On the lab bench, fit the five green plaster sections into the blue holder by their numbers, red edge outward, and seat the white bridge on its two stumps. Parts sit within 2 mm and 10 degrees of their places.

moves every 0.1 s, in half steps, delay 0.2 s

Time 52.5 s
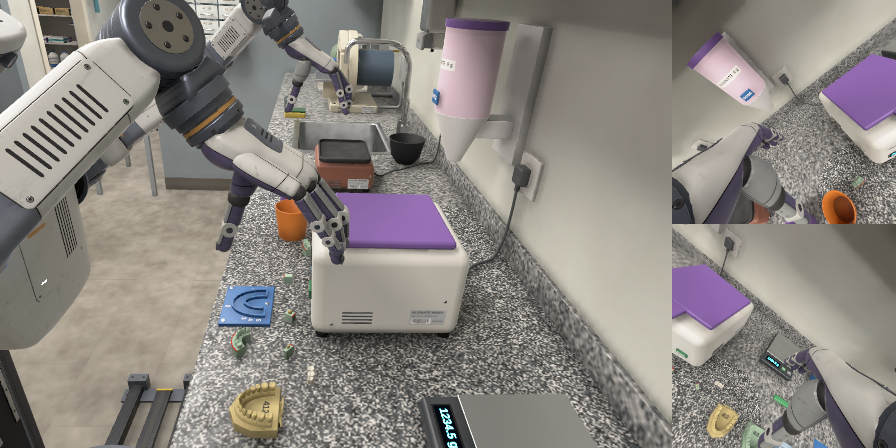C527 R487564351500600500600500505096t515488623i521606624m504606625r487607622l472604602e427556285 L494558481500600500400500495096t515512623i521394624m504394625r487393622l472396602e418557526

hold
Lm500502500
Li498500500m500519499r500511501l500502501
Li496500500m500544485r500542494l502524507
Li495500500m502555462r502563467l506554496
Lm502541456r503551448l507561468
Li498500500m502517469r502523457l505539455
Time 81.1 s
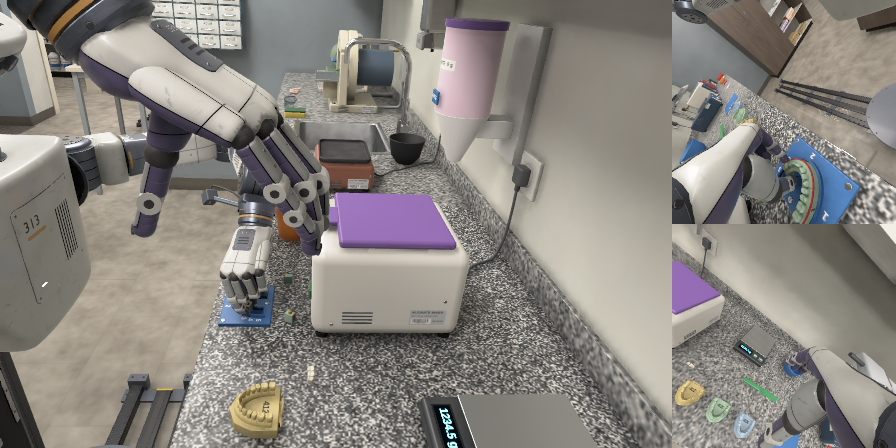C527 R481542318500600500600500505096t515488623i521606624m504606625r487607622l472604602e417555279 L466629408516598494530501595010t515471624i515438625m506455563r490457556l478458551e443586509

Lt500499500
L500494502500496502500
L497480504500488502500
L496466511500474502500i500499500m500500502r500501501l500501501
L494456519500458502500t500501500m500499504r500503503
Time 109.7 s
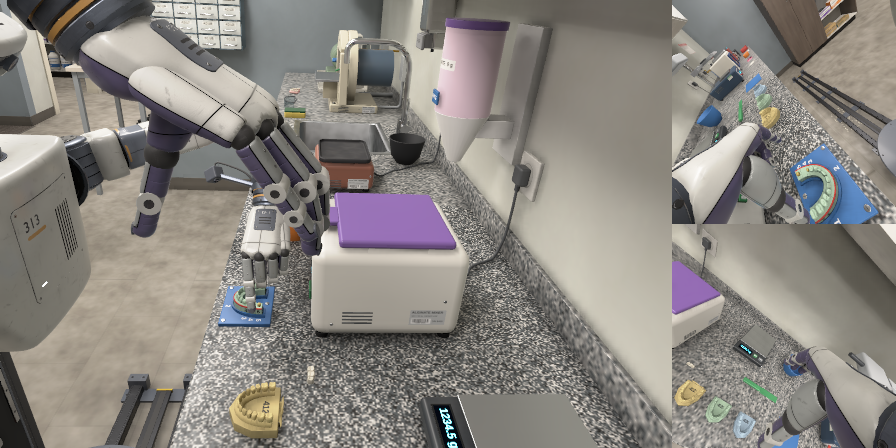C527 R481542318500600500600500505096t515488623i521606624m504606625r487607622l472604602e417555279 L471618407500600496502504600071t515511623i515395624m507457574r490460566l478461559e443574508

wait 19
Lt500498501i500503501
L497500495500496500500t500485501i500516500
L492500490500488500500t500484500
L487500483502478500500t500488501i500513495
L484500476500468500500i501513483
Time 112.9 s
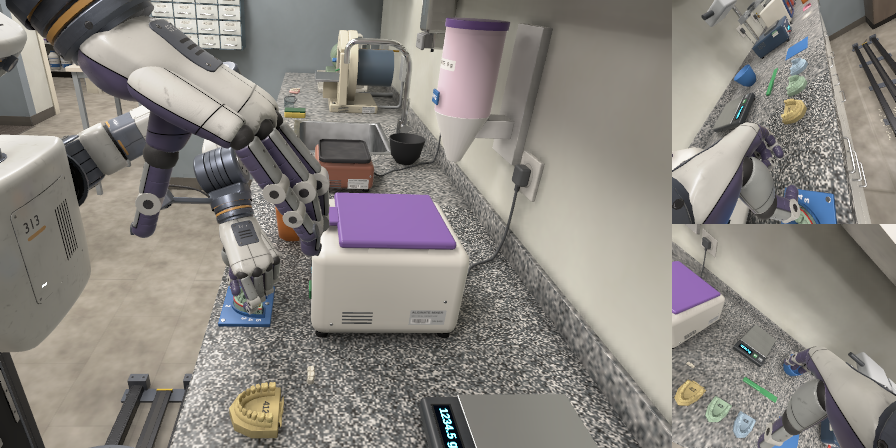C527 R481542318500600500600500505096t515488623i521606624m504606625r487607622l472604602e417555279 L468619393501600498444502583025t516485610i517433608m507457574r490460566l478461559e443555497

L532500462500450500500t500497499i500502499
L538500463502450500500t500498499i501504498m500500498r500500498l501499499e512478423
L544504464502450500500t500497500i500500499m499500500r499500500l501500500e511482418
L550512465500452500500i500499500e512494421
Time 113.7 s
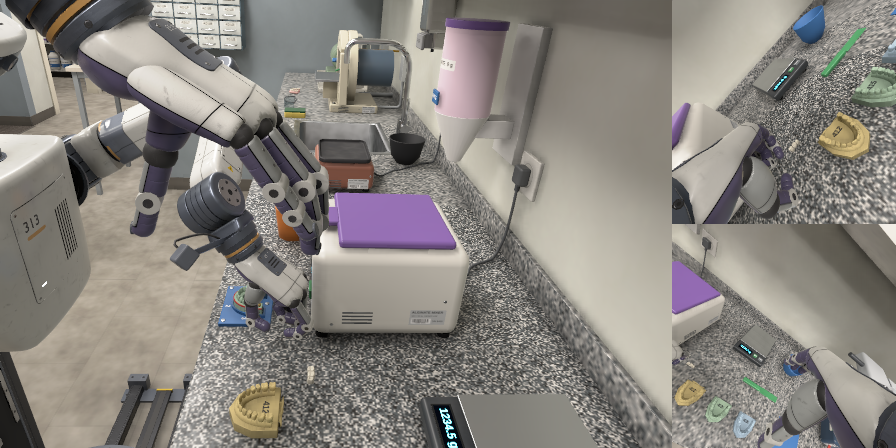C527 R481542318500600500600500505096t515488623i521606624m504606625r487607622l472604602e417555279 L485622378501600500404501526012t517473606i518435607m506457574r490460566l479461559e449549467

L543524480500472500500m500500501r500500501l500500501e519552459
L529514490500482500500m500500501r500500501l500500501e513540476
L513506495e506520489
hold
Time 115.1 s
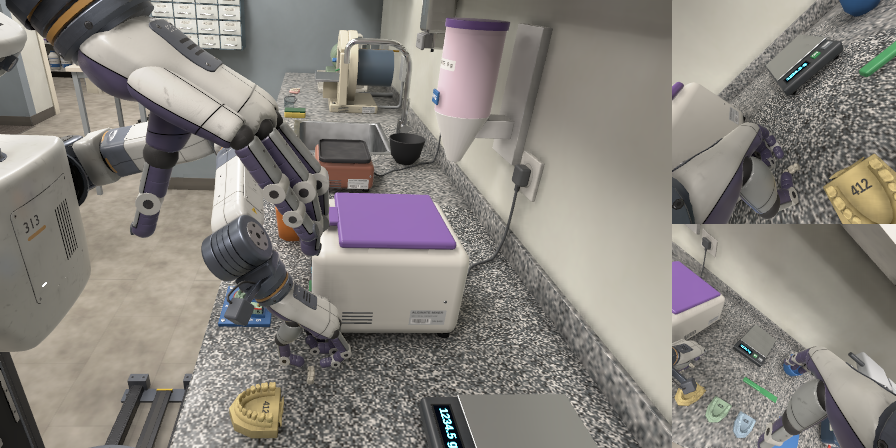C527 R481542318500600500600500505096t515488623i521606624m504606625r487607622l472604602e417555279 L496631373500600500400500500011t517472606i518435607m506457574r490460566l479461560e455564453

L500514500e506526501
L500510500e505524505
hold
hold
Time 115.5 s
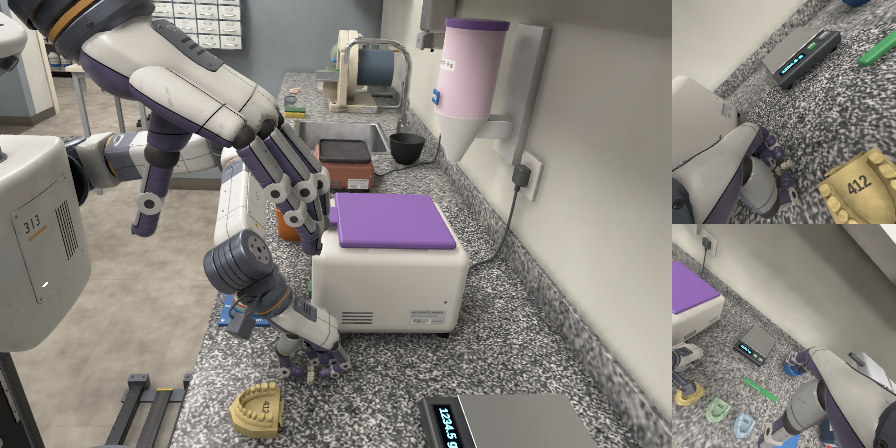C527 R481542318500600500600500505096t515488623i521606624m504606625r487607622l472604602e417555279 L496636373500600500400500500011t517472606i518435607m506457574r490460566l479461560e457572454

hold
Lt500495500i500504501
hold
Li500504501
Li500505500
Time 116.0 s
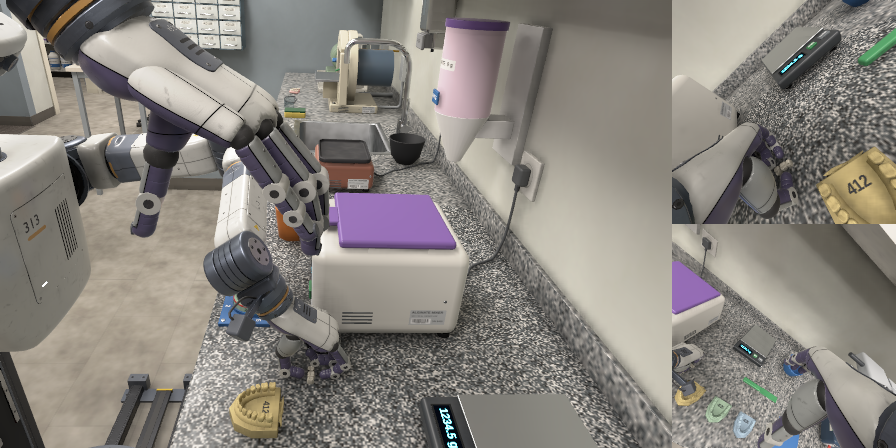C527 R481542318500600500600500505096t515488623i521606624m504606625r487607622l472604602e417555279 L496636373500600500400500500010t517471606i518435607m506457574r490460566l479461560e457573454

Lt500499500
Lt500502500i501505500
Lt500504500i500504500
Li500504500
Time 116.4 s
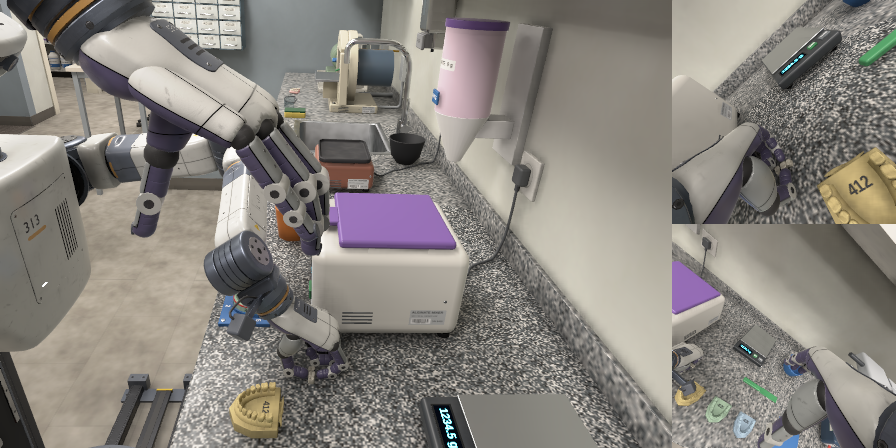C527 R481542318500600500600500505096t515488623i521606624m504606625r487607622l472604602e417555279 L496636373500600500400500500003t517466606i518441607m506457574r490460566l479461560e457573454

Li500504500
Li500504500
Li500504500
Lt500499500i500501500
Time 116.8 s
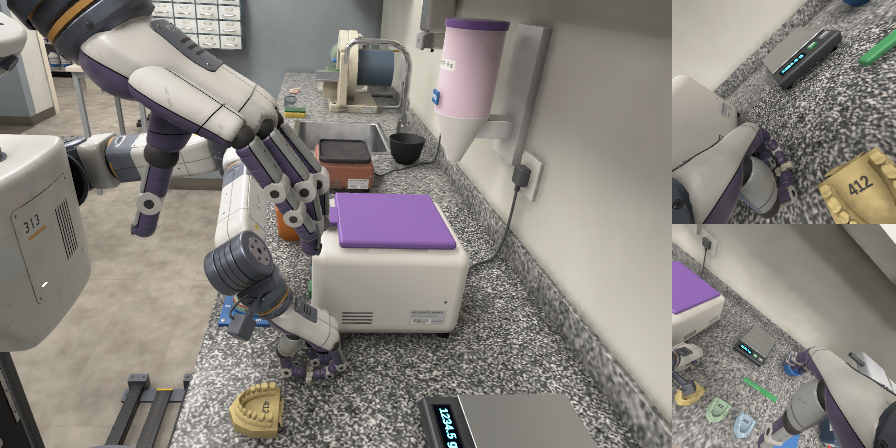C527 R481542318500600500600500505096t515488623i521606624m504606625r487607622l472604602e417555279 L496636373500600500400500500004t517470606i519444607m506457574r490460566l479461560e457573454

Lt500496499i500502499m500500499r500500498l500500498
Lt501494498i501503498m500500497r500500497l501500497
L498500500i501504498r500500497
L498496500t500496498i501505498m500500497r500500497l501499497e502510500
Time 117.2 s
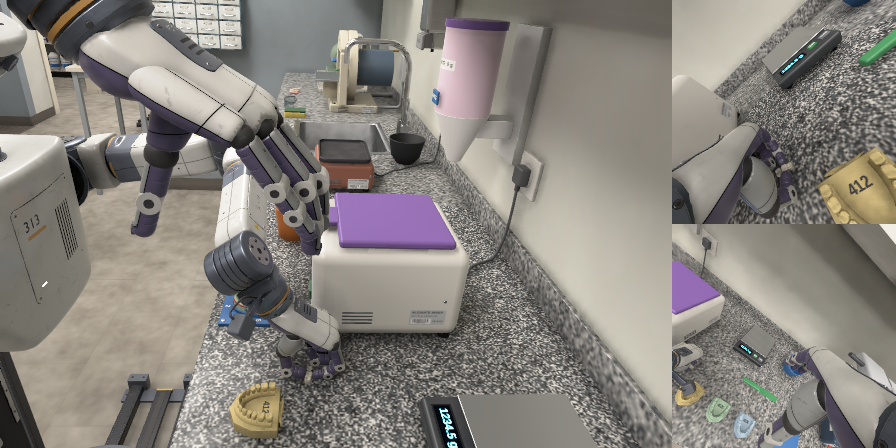C527 R481542318500600500600500505096t515488623i521606624m504606625r487607622l472604602e417555279 L496636373500600500400500500003t517469606i519446607m506457574r490460566l479461559e457573454

L498490498m500500497r500500497e502510502
L500480500i501506497m500500497r500500497l500500498e502508502
L500472500m500500497r500500497l500500498e502506502
L500470500e501506504
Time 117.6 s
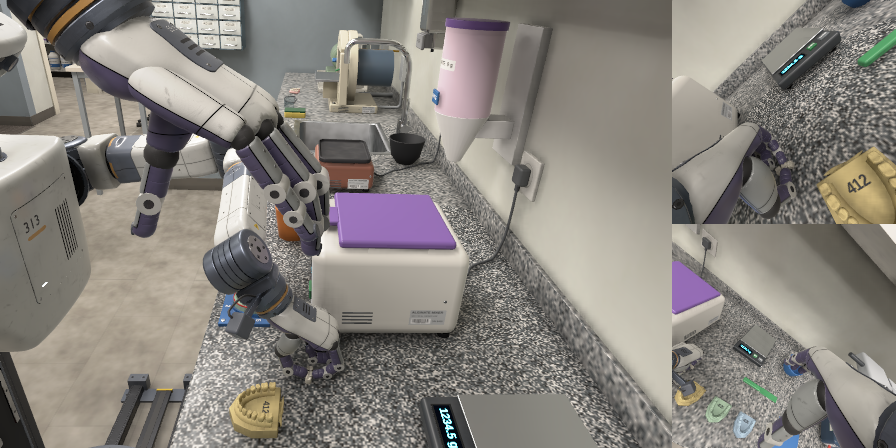C527 R481542318500600500600500505096t515488623i521606624m504606625r487607622l472604602e417555279 L496636373500600500400500500000t518466606i519445608m506457570r490460562l479460556e457575455

L500474500m500500497r500499497l500499498e500502498
L500482500e500504498
L500490500t500498498m500500497l500499498e502510500
Lm500499498r500499499
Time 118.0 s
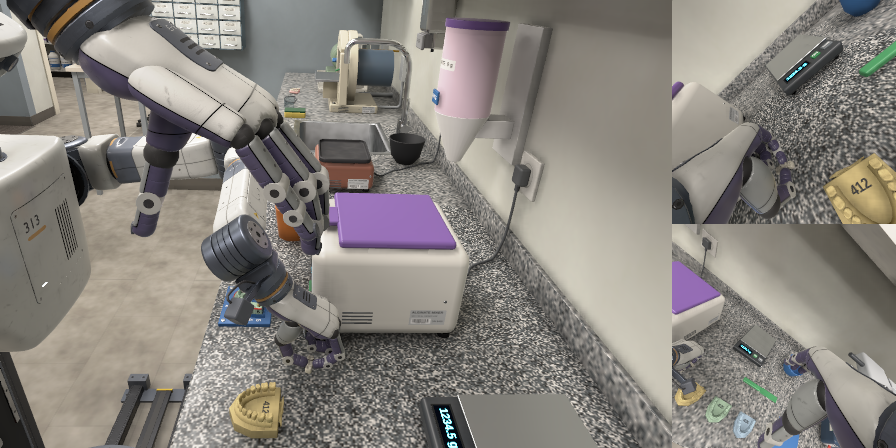C527 R481542318500600500600500505096t515488623i521606624m504606625r487607622l472604602e417555279 L496630373500600500400500500000t518466606i519445608m506457567r490460559l479460553e457576455

hold
L500500500
Lm500499499r499499499l500499499
L498498502
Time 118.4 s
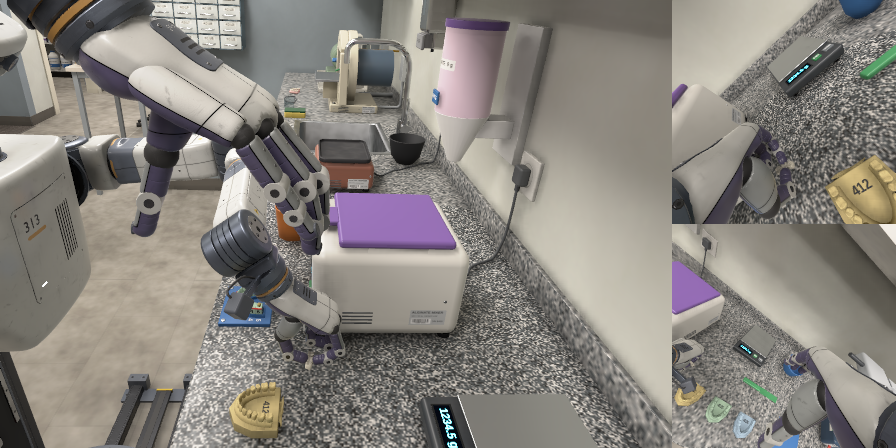C527 R481542318500600500600500505096t515488623i521606624m504606625r487607622l472604602e417555279 L496629373500600500400500500000t518466606i519445608m506456564r490458557l478459551e457577456

L487496505500508500500
L471492512500518500500
L446492526500536500500
L423494537498554498500
L412496549498570500500e488498610
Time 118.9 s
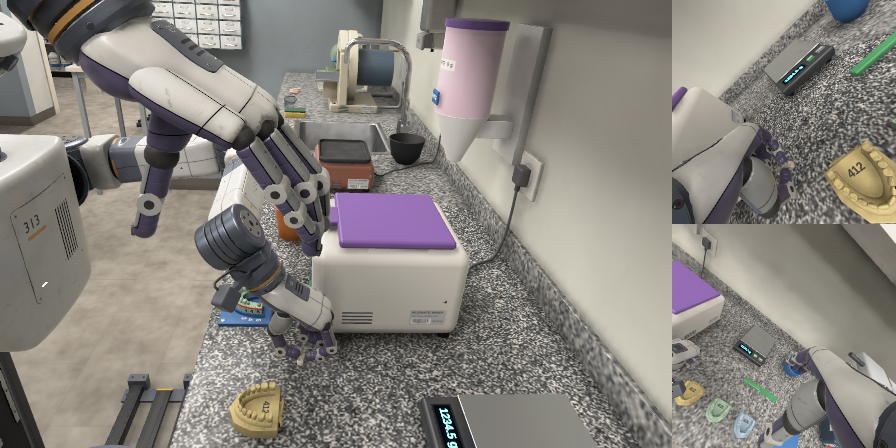C527 R481542318500600500600500505096t515488623i521606624m504606625r487607622l472604602e417555279 L492627374500600500400500509001t518466606i519445608m506455563r490458556l478458551e458576459

L411498555498578500500
L425500558498582500500
L439502559498584502500
L459500559498584502500
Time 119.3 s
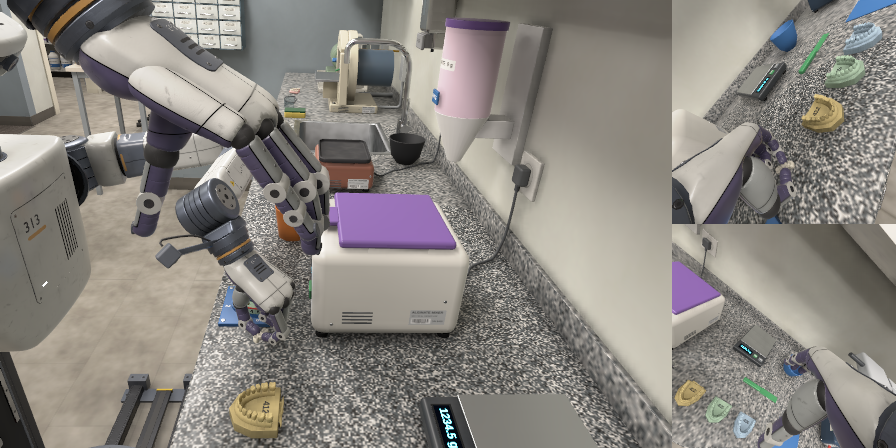C527 R481542318500600500600500505096t515488623i521606624m504606625r487607622l472604602e417555279 L475627384502600499417502555001t518466606i519445608m506455563r490458556l478458551e455576479

L476500558498582502500
L494502558498582502500
L509500555498576502500
L519500547497564504500
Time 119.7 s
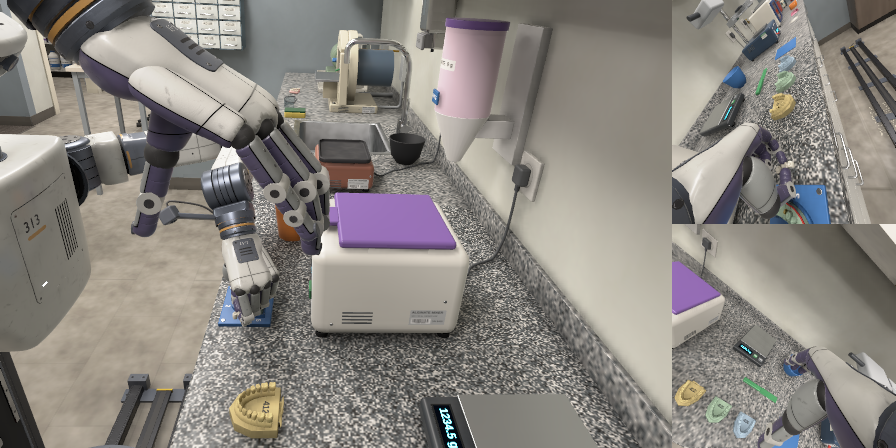C527 R481542318500600500600500505096t515488623i521606624m504606625r487607622l472604602e417555279 L467627396501600497461503592001t518466606i519445608m506455563r490458556l478458551e448581501

L521500535497550504500
L516504522498532502500
L508504510500514500500
L502504502500504500500
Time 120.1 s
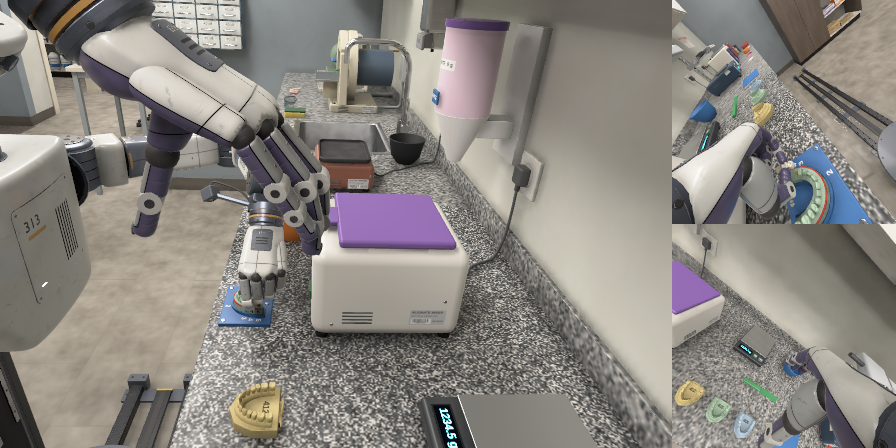C527 R481542318500600500600500505096t515488623i521606624m504606625r487607622l472604602e417555279 L470627405498600496502504600001t518466606i519445608m506455563r490458556l478458551e444588507

L500502500
hold
hold
L500504502
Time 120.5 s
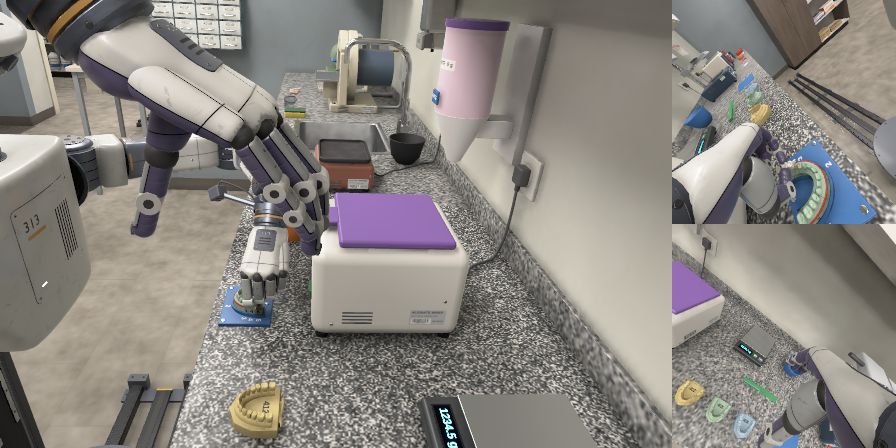C527 R481542318500600500600500505096t515488623i521606624m504606625r487607622l472604602e417555279 L471628406498600495506505600001t518466606i519445608m506455563r490458556l478458551e444590507

L498506502500500502500
L496504501
L498504502
hold
L500506500
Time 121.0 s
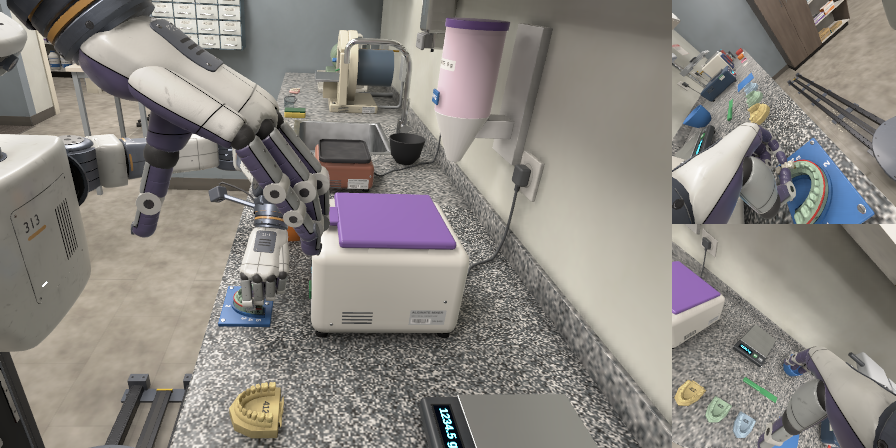C527 R481542318500600500600500505096t515488623i521606624m504606625r487607622l472604602e417555279 L470628406497600495506505600001t518466606i519445608m506455563r490458556l478458551e444591507

L500506500e500498500
L500506500e500498500
L500504500e500498500
Lt500498499i501507496r500499500e500502500
